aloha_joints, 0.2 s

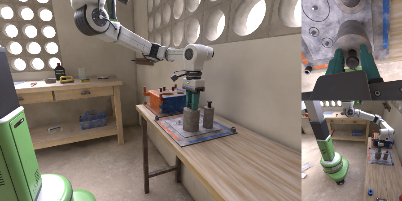R joints -27 70 96 102 -70 -89 -76, 706 -199 123, 0 0 -100, -1 -100 0, 31. Torso joints 495. Base. Camera 304 -742 335, 34 90 -27, 93 -36 -3
[-0.477, 1.228, 1.672, 1.788, -1.213, -1.552, -1.323, 0.33, 0.495, 0.000, 0.000, 0.000]

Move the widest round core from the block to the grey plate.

[-0.478, 1.227, 1.672, 1.788, -1.214, -1.551, -1.322, 0.36, 0.495, 0.000, 0.000, 0.000]
